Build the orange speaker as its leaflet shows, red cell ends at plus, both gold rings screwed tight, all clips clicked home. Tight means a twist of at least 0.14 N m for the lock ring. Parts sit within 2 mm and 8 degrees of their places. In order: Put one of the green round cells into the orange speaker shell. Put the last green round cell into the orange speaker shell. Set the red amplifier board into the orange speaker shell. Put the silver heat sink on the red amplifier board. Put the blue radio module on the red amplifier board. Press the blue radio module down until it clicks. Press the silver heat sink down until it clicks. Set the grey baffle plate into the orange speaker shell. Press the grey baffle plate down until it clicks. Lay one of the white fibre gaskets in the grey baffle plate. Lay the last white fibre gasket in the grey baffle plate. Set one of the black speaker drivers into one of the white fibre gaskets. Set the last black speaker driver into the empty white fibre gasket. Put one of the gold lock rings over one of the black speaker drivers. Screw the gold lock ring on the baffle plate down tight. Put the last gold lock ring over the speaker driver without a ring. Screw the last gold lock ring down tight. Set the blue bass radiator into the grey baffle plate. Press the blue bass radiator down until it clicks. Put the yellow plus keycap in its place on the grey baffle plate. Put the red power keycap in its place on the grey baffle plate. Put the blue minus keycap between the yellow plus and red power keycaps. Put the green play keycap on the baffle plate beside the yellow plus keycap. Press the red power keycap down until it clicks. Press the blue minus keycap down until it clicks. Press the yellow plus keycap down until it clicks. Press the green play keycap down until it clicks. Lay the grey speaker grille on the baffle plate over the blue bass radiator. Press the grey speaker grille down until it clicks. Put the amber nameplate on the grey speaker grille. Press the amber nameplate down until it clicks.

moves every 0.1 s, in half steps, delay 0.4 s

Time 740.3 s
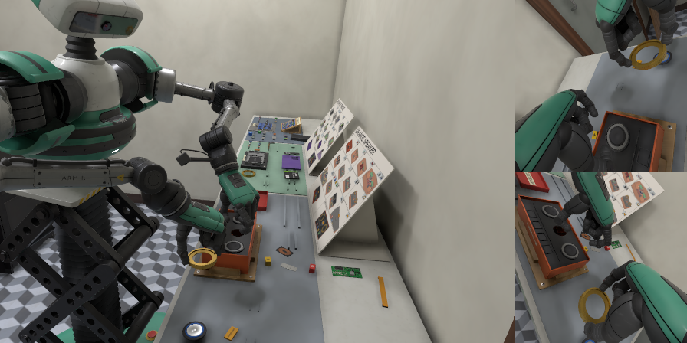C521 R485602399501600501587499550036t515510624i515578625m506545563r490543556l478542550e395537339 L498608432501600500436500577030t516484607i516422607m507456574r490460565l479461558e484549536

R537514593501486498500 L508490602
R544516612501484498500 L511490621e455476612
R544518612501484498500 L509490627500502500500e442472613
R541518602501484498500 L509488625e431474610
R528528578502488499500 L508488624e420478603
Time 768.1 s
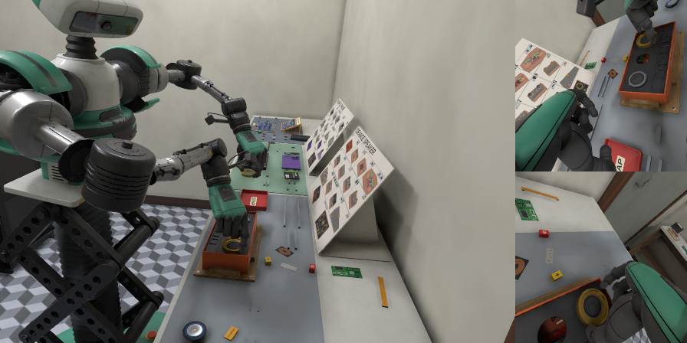C521 R498614433501600499551499414042t511508624i516584626m506544565r490541557l478541552e455551376 L504602502501600501437500578030t516484607i516422607m507456574r490459566l478461559e441538589

Rm500500502r500500502
Rt501500500r500500502l501500502
Rr500500502
R499500502
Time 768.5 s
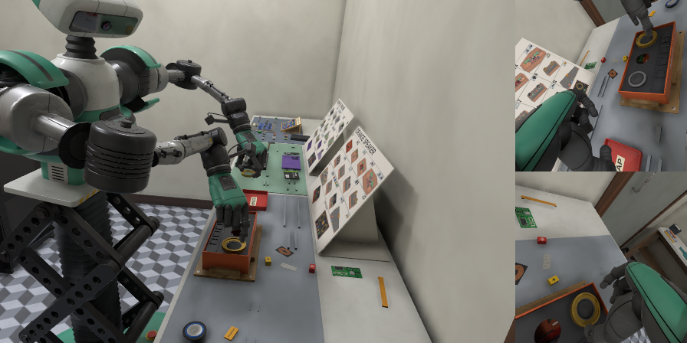C521 R498608433501600499551499414041t514508624i516584626m506543572r490540562l478539557e457544376 L504602502501600501437500578030t516484607i516422607m507456574r490459566l478461559e441538589

Rr500501501l500500501
hold
hold
Li500500501
Lt501502505i499496507
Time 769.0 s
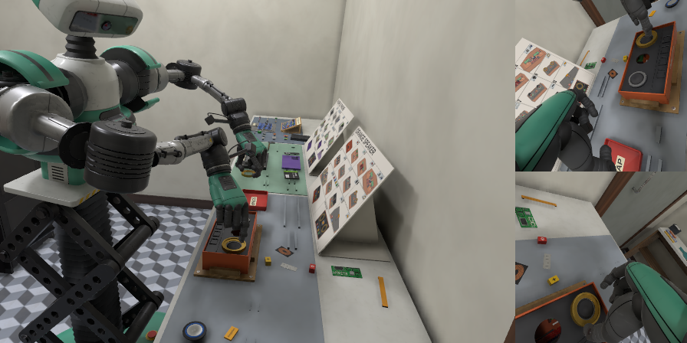C521 R498608433501600499551499414041t515509625i515585626m506543574r490540565l479539559e457544376 L504602502501600501437500578030t516484607i516422607m507456574r490459566l478461559e441538589

Lt503510513i498486515
Lt500520516i499478515
Lt498523511i500479508
Lt500518504i501488502
Lt499508500i501495500
Lt500503499
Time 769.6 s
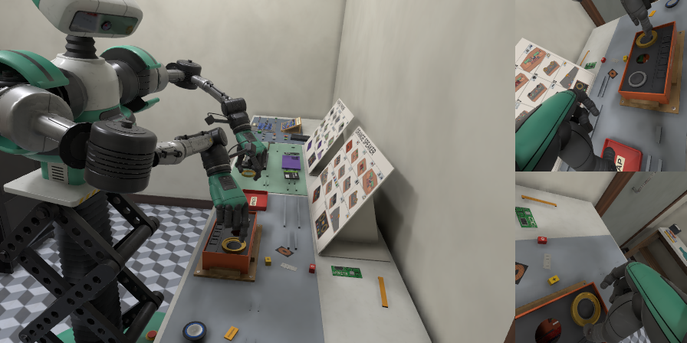C521 R498608433501600499551499414041t515508625i515585626m506543574r490540566l479539560e457545377 L504602502501600501437500578041t518490616i514412620m507456574r490459566l478461559e441538589

hold
R498498493500492500500 L499502512500496500500t499496501i500503501
R490494475500466500500 L498510551500486500500t499490501i500509502
R481490455500440500500 L499518589498476499500t500485501i500514501
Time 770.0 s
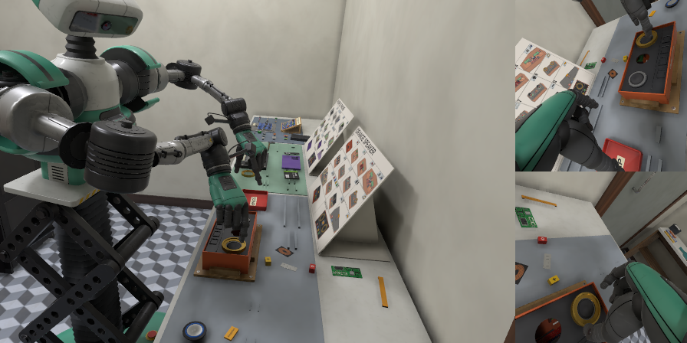C521 R498608433501600499551499414041t515508625i515585626m506543574r490540566l479539560e457545377 L504602502501600501437500578071t516511623i515395624m507456574r490459566l478461559e441538589

R477488446500430500500e425462401 L497522611498468499500t500487500i500514500
R475488446500428500500e410468405 L496524621500464500500t500493501i500509501
R477490446500428500500e394474409 L497526624500464500500t500498500i500502500
R479490447500428500500e383478418 L499524624500466500500t500499500i500501500
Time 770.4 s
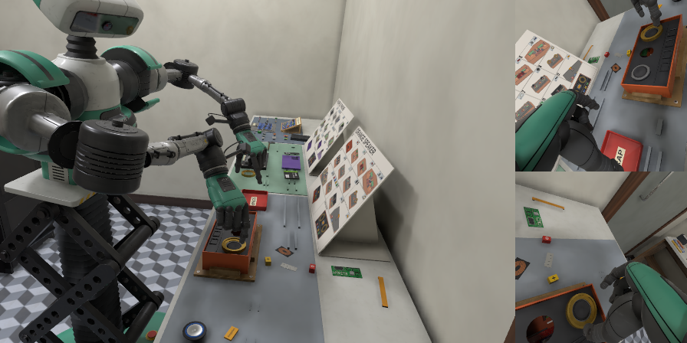C521 R497608430501600499564499423041t515508625i515584626m506543574r490540566l479539560e454543373 L504604509501600501432500573061t515505624i515401625m507456574r490459566l478461559e438538591

R479490447501428502500 L497526624500466500500
R477490446501428502500 L499524624501464498500e442496499
R477490446499428502500 L499524624502464499500e453498498
R477492446499428502500 L498524620502466499500e466498497
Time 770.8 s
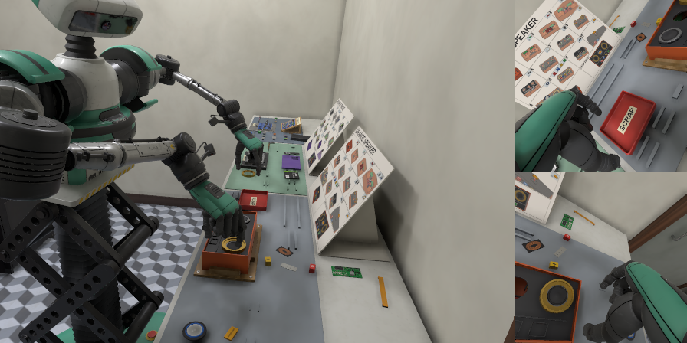C521 R492605418501600500594499466041t515508625i515584626m506543574r490540566l479539560e436537353 L504609534501600500416501554046t515495625i515412626m507456574r490459566l478461559e420535595

R481492449500432500500 L499524612500468500500e476496498
R485490455501440498500 L500520599500472500500e486498498
R493494473500464500500 L499516581500476500500
R498498491500486500500 L500512560501482498500
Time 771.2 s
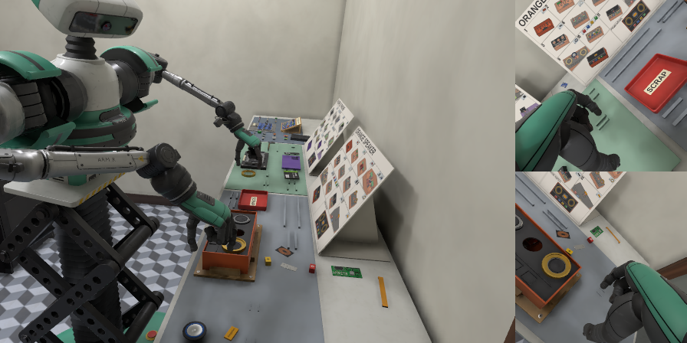C521 R487603407500600500598500518041t515508625i515584626m506543574r490540566l479539560e410535341 L504614560501600500405501531045t515494625i515412625m507456574r490459566l478461559e408534595

R500500500 L499508533502490499500
hold
L500498500
L500498500500500500500
